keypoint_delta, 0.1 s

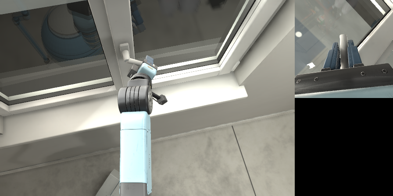R 2 767 400, 14 57 81, -50 75 -44, 21. Camera 2221, 0 94 34, 100 0 0

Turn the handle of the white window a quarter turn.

R499488499517485499546458521
